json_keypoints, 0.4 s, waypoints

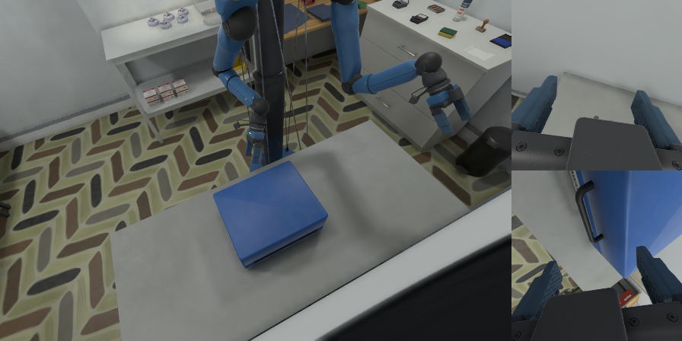R 260 -314 978, 42 -48 -77, 86 -5 50, 94. L 652 299 1197, 82 8 -57, 10 -100 0, 94. Base. Camera 862 -534 1823, -52 20 -83, 46 88 -8
{"right": {"points": [209.6, -255.7, 1069.8, 211.3, -311.0, 949.0, 309.5, -316.3, 1006.5]}, "left": {"points": [554.0, 289.9, 1266.1, 657.3, 242.4, 1197.3, 646.4, 355.9, 1197.2]}, "base": [0.0, 0.0, 0.000]}

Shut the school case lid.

{"right": {"points": [209.7, -255.8, 1069.7, 211.4, -311.0, 949.0, 309.6, -316.3, 1006.5]}, "left": {"points": [553.9, 289.9, 1266.1, 657.2, 242.4, 1197.4, 646.3, 355.9, 1197.2]}, "base": [-58.0, 0.0, 0.000]}
